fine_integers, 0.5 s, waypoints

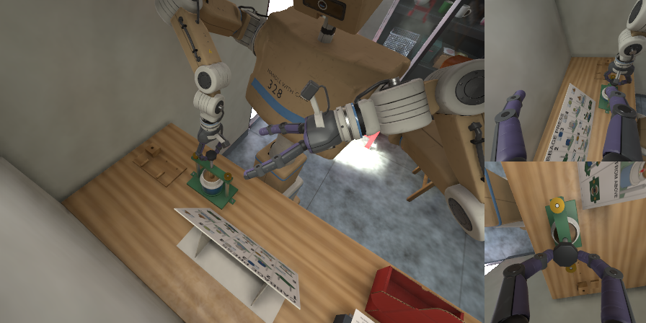R 333 -113 243, 0 0 -100, 100 -6 0, 34, tips 0 -25 145, 0 25 146. L 406 130 559, 54 -61 -58, -83 -49 -26, 126, tips 0 75 146, 0 -74 147. Base. Camera 648 287 902, -46 -37 -81, -71 69 9
33312,-11273,24264,-22918,-21475,-61,3390,0,-2527,14539,0,2523,14579,40634,13050,55914,21644,-14377,12929,12610,0,7457,14601,0,-7409,14653,0,0,0

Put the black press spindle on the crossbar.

33452,-11298,24167,-29836,-9883,-17,1930,0,-52,13485,0,-1146,12902,40643,12967,55925,21654,-14387,12930,12610,0,7458,14600,0,-7410,14652,51,-21,-10
